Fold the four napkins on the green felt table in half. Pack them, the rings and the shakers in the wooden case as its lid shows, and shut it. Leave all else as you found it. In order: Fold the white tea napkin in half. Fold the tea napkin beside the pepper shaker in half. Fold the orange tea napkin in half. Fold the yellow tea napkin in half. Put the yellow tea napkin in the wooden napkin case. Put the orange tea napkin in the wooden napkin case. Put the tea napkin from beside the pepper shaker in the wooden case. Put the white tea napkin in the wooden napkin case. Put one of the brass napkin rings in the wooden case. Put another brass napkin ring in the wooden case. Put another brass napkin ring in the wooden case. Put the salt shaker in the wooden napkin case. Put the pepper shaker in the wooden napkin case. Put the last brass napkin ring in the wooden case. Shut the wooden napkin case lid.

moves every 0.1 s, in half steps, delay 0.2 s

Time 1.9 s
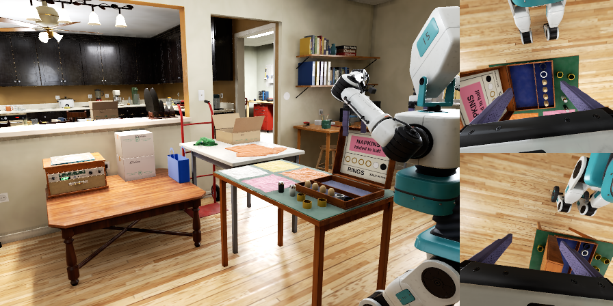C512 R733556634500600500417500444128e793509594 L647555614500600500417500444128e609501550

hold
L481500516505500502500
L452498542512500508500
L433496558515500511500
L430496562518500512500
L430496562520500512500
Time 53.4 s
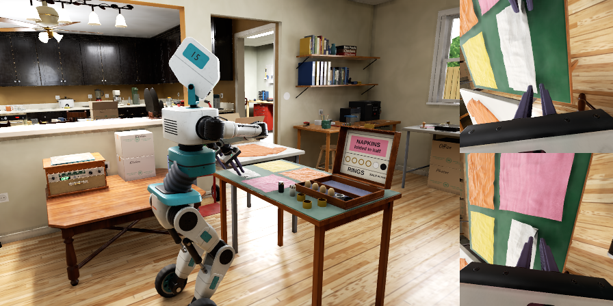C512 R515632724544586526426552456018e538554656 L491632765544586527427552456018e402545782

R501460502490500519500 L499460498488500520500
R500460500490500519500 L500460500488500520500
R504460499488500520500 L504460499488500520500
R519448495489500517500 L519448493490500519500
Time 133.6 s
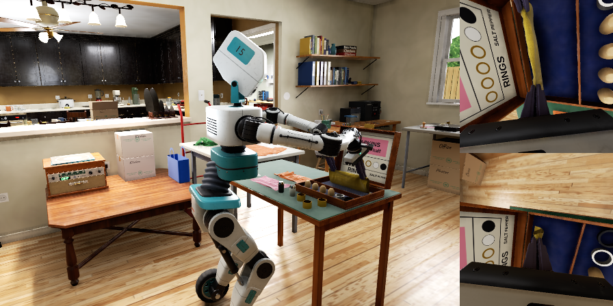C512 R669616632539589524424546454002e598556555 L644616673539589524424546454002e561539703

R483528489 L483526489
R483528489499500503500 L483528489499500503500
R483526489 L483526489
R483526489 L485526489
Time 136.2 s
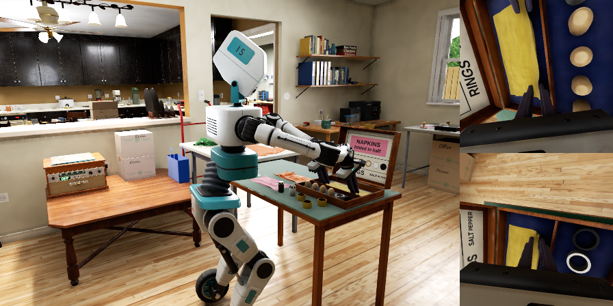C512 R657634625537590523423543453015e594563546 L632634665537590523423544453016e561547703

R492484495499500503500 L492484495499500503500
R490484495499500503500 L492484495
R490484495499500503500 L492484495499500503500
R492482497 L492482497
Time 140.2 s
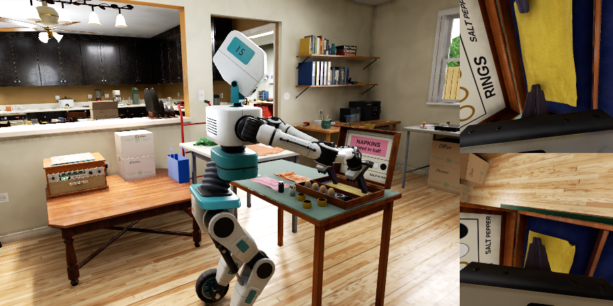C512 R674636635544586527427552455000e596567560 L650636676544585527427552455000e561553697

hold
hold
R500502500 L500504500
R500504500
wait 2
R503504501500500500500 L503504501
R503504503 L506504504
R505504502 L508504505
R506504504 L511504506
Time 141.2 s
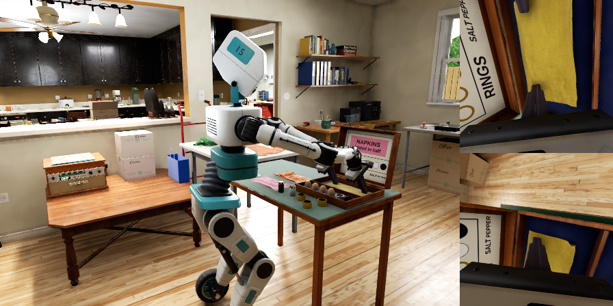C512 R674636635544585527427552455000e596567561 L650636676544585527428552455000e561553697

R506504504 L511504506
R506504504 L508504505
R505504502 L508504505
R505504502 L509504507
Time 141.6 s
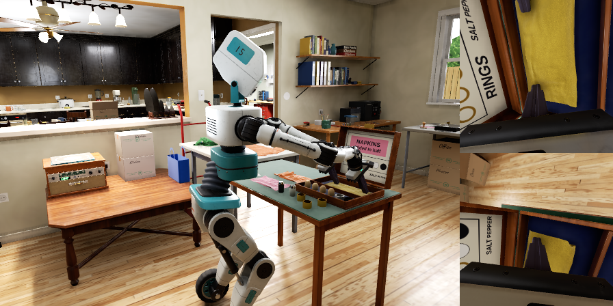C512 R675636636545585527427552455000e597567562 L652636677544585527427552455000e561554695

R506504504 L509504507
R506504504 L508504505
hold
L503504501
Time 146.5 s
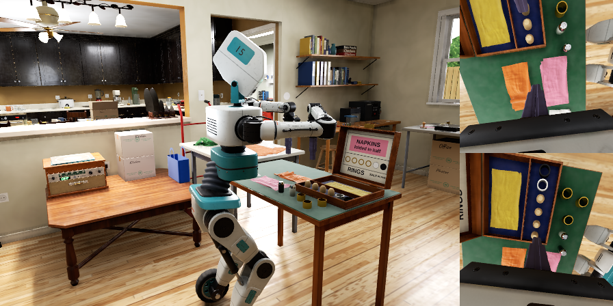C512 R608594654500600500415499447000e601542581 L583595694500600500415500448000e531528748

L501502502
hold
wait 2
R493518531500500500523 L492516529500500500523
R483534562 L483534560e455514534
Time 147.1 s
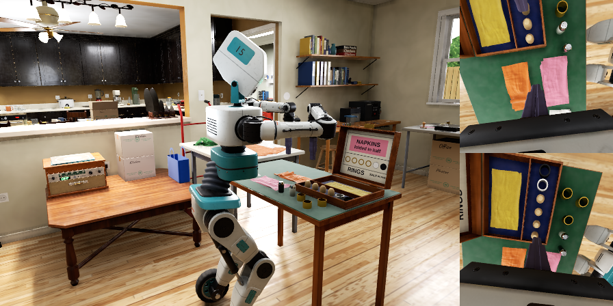C512 R609595654500600500415499447000e601542580 L584595694500600500415500448000e531528748

R478540577 L480542574
R481538572 L481538572
R482540569 L480538570
R483540571 L480540570500498500500
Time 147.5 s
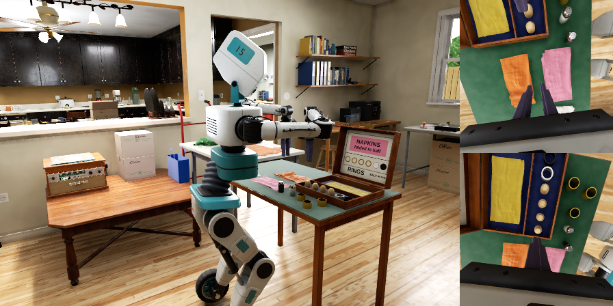C512 R606600664499600499415499447000e600544591 L581601705500600500415500448023e524531753

R481540572 L480540570
R483540567 L483540567
R487548548 L488550546
R493558526 L492558524
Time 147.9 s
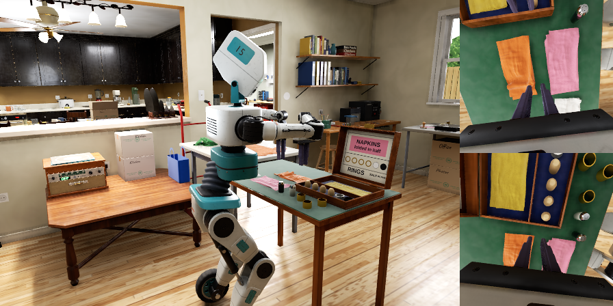C512 R602609680499600499415499447023e594548606 L576610720500600500415500447023e512536759

R495562515e489526511 L495560515
R496560512e490520508 L495560515
R495560515 L495562515
R495556515 L494558513e498512501
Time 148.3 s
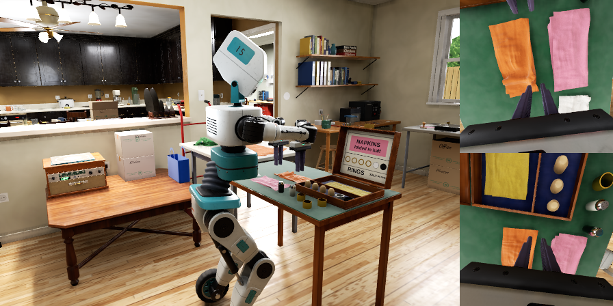C512 R599621687499600499415499447023e589553613 L574622727500600500415500447023e508541761

R497536508 L497534508
L501510502
L500500500
hold
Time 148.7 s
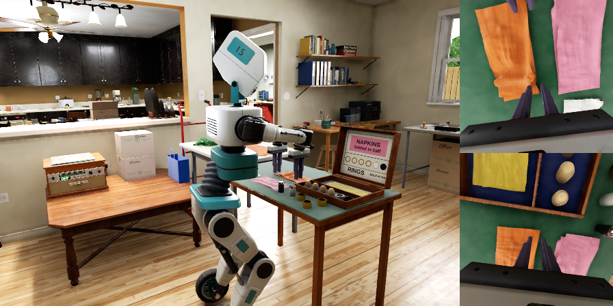C512 R598632690499600500415499447023e586558616 L573633730500600500415500447023e508544761

R500500500
hold
L500498500
L500496500
hold
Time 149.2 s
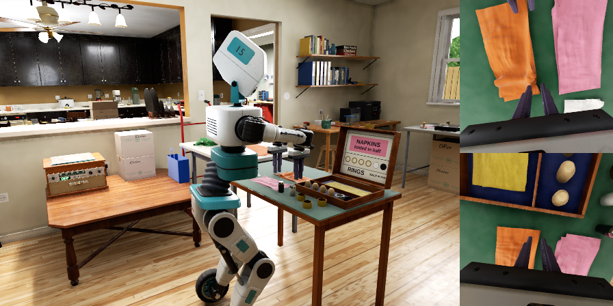C512 R598633690500600500415500447023e586558616 L573633730500600500415500447023e508544761

hold
hold
R501518502 L498520505
R503534503 L498536511
R501530504 L499530509
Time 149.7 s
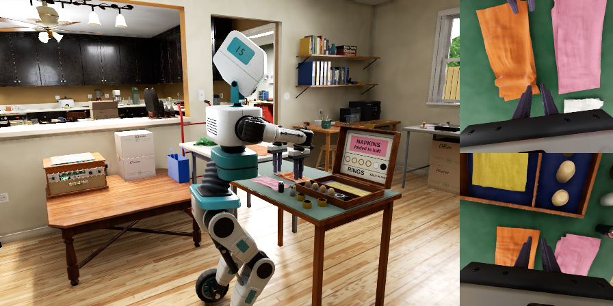C512 R598633690500600500415500447023e586558616 L573633730500600500415500447023e508544761

R501514502 L501514502
R500506500 L499508498
R500506500 L500508500
R500508500 L501508502
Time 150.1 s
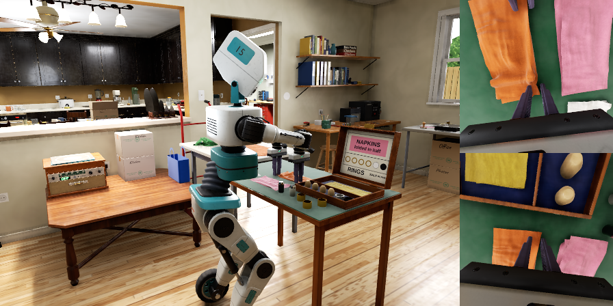C512 R599638690499600500415499447023e585561617 L573638731500600500415500447023e508546761

R500508500 L500506500
hold
hold
R501504502500500500497 L500506500500500500497
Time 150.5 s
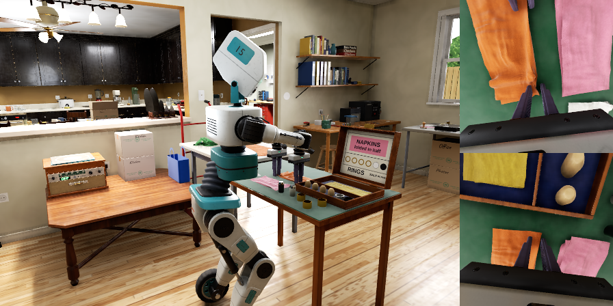C512 R599639690500600500415500447023e585562617 L573639732500600500415500447023e508547761

R503504501 L501506502
R503504501
R503504501500500500496 L501504502498500501497
R503504503500500500508 L503504501
R503504501500500500497 L503506501500500500497
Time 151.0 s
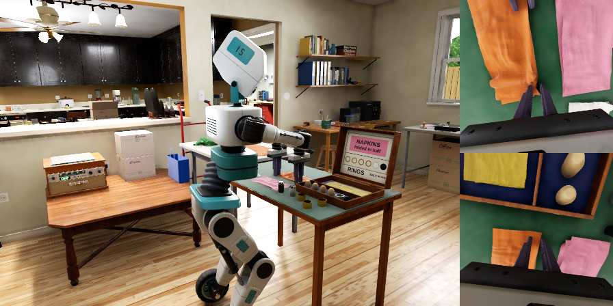C512 R599639690500600500415500447019e584562617 L573639732501600500415501447017e508547761

R503504503
R505504502 L501504502499500503497
R503504501501500502497
L500506500500500500497
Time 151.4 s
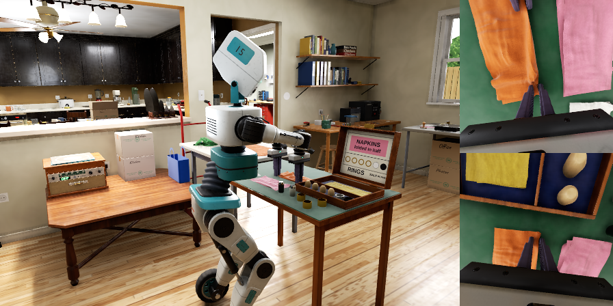C512 R599639691500600500415500447016e584562618 L574639732501600501415501447011e509547761

R500504500500500500497
L500506500500500500497
R499504498498500501497
hold
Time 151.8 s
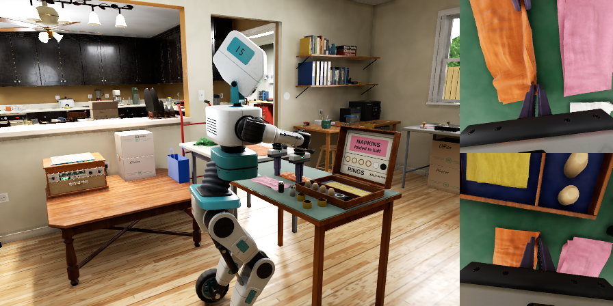C512 R600639691500600500415501447010e584562618 L574639732500600500415501447002e509547761

hold
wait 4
R502504499501500502497 L501506502498500501497
hold
hold
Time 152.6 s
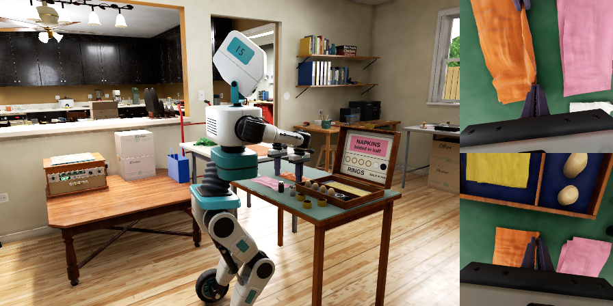C512 R599639691500600500415500447007e584562618 L574639732500600500415500447002e509547761

R502504499500500500497 L501506502500500500504
hold
hold
R500504500500502500504
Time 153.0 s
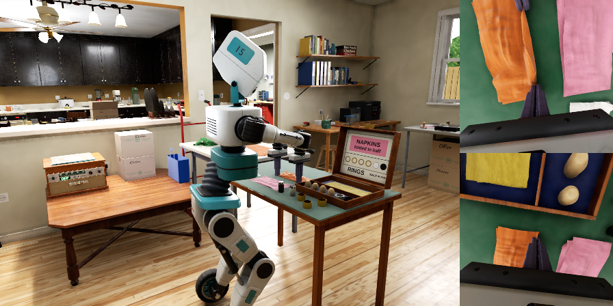C512 R600639691500600500415500447002e584562618 L574639732500600500415500447002e509547761

hold
hold
R502496499 L501496504
R504488500 L503488503
R505482502 L503482503
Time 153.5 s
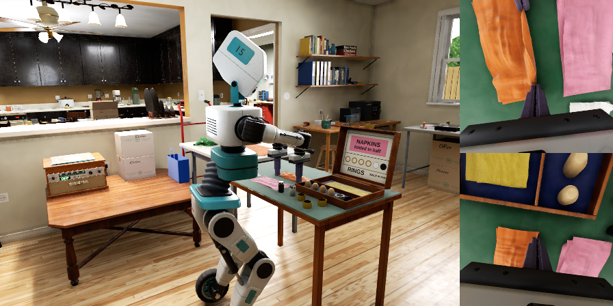C512 R599639691500600501415500447002e584562618 L574639732500600500415500447002e509547761

R505478502 L503480503
R503480501 L501480504
R504480500 L503480503502500499500
R508472503501500497500 L508470503503500497500
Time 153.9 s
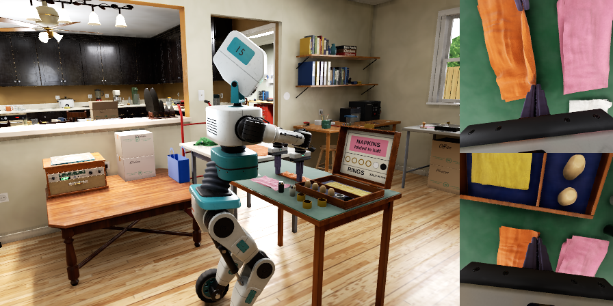C512 R600636692500600501415500447002e585560618 L575636733500600500415500447002e509546761

R511462506502500495500 L511462506504500494500
R514458508503500492500 L512460508504500494500
R514458508503500492500 L512460508504500494500
R514460508505500492500 L512458508506500493500
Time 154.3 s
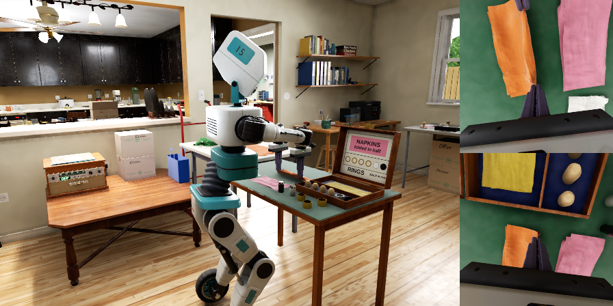C512 R602629692502600502415502447002e586557618 L576629734503600501415503447002e507543761

R513460506505500492500 L514458508505500492500
R515454501505500492500e514470486 L514454503505500492500
R518450495505500490500 L516450498507500491500
R519448493506500489500 L517448493506500489500
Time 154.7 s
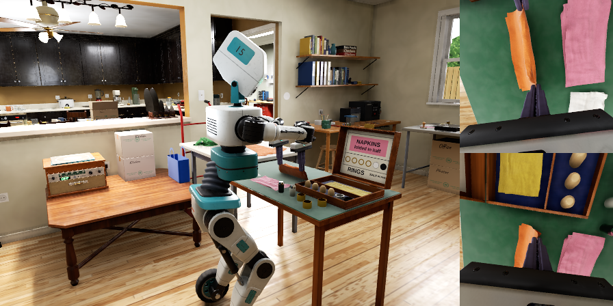C512 R605620694508600505415510448002e588553616 L579620735508600505416510447002e505541762

R518448491506500489500 L517448493506500489500
R516448492506500489500 L517448493507500491500e505474496
R517450493506500489500 L517452493507500491500e507474495
R511470496 L511470496504500494500e500492500
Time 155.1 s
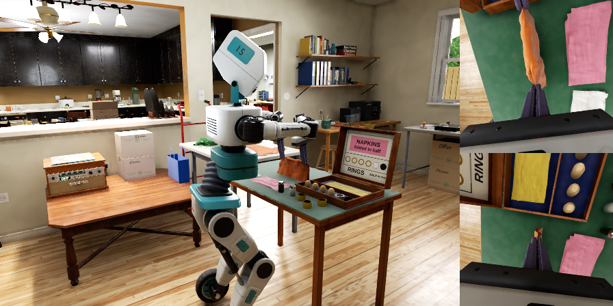C512 R608609693516598510417519448002e592546611 L582609734517598510417519448002e505537762

R504490499
hold
hold
hold
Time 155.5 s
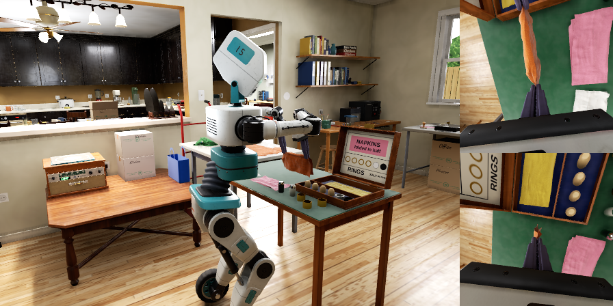C512 R611602692521597513418525449002e593543608 L585602733521597513418524449002e505534762

hold
hold
L498502501
hold
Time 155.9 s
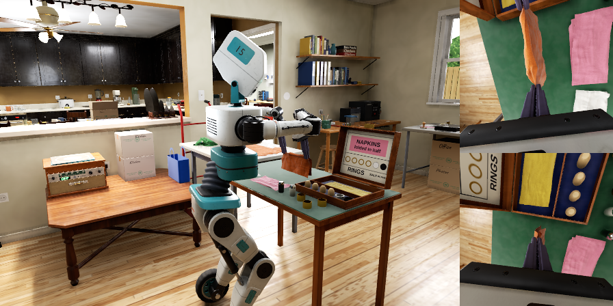C512 R611602692521597513418524449002e593543608 L585602733521597513418524449002e505534762

hold
hold
hold
hold
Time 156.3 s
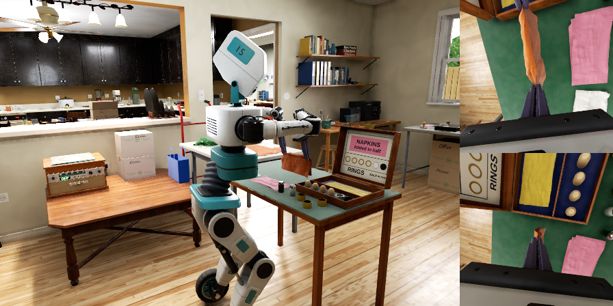C512 R611602692521597513418524449002e593543608 L585602733521597513418524449002e505534762

hold
hold
hold
hold
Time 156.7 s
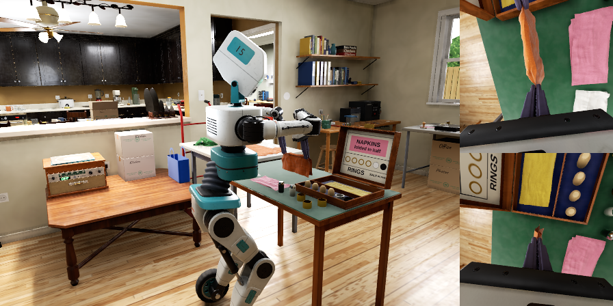C512 R611602692521597513418524449002e593543608 L585602733521597513418524449002e505534762

hold
hold
hold
hold
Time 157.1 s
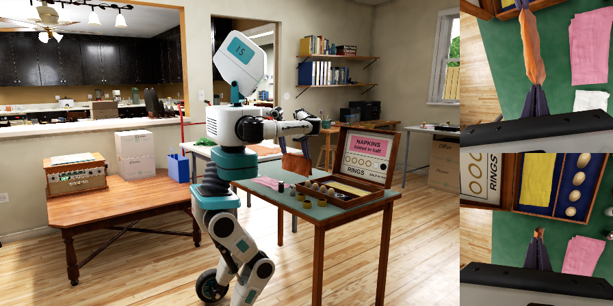C512 R611602692521597513418524449002e593543608 L585602733521597513418524449002e505534762

hold
hold
hold
hold
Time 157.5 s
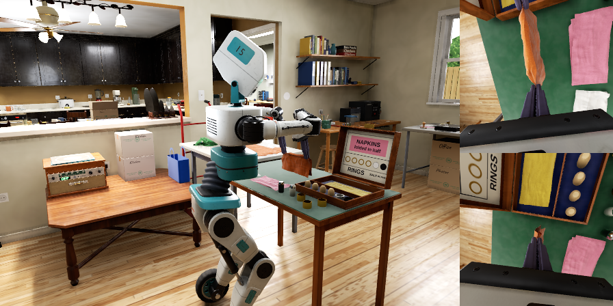C512 R611602692521597513418524449002e593543608 L585602733521597513418524449002e505534762

hold
R516488487501500497500 L517488489503500497500
R533478474503500492500 L532478477506500493500
R541472467505500492500 L538472470506500493500
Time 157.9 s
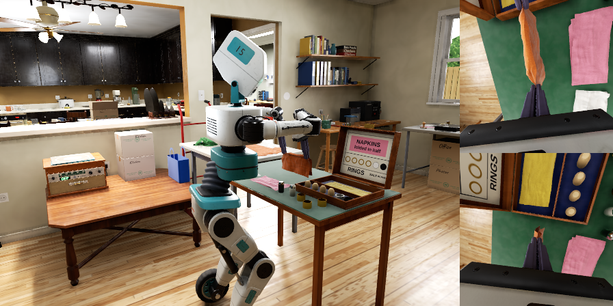C512 R611602692521597513418525449002e593543608 L585602733521597513418525449002e505534762

R539474468503502492500 L537474473505500492500
R537474468503502492500 L537474475505502492500
R539476468503500492500 L537474473503502492500
R544484459504500494500 L541482463504500494500
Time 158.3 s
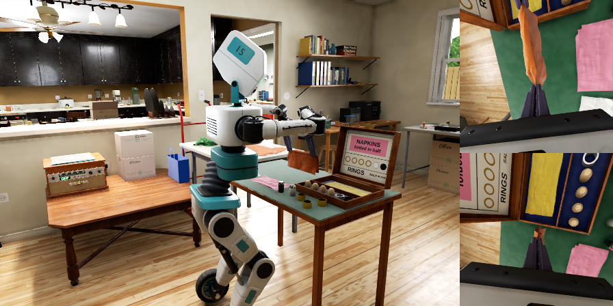C512 R619596685526595517419531450002e597541600 L593596727527595516419531450002e513532759

R546492452502500495500 L545492455504500494500
R548498447502500495500 L545498450504500494500
R548498447502500495500 L545498450
R547498445502502495500 L545498450503500497500
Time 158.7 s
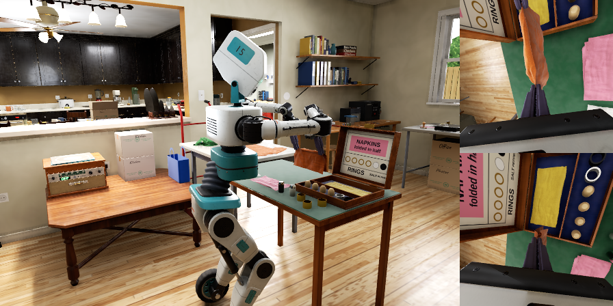C512 R629593676531593520421536451002e600541591 L603593718531593519420536451002e522530754

R547498445502502495500 L547498450504500494500
R548498447502500495500 L547496450504500494500
R548498447502500495500 L545496450504500494500
R548498447502500495500 L544498448502500495500
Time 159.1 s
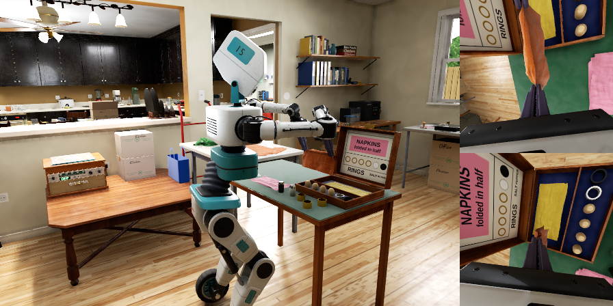C512 R639592665534591522422540452002e601542579 L613592707534592521422540452002e534529746

R548498447502500495500 L545498450502500495500
R548498447502500495500 L547498450504500494500
R548498447502502495500 L547498450504500494500
R550498446502502493500 L545498450504500494500
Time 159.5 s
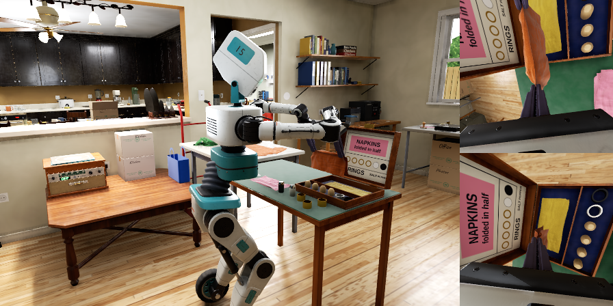C512 R649592654537590524424544453002e601543568 L623592695538590523423544453002e544529735

R549498449 L546498452
R546502463501500497500 L543502466501500497500
R543506479 L540506482
R542508486 L539510491
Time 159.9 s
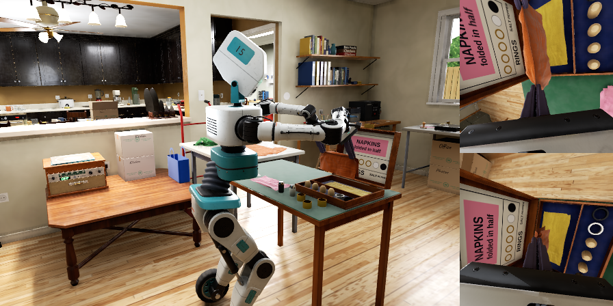C512 R660591643540588525425547454002e600544560 L634591684540588524425547454002e553529723

R541510489e504494509 L540510493
R542510488 L541510490e513508461
R542506488 L541508490
R540506487 L542504492
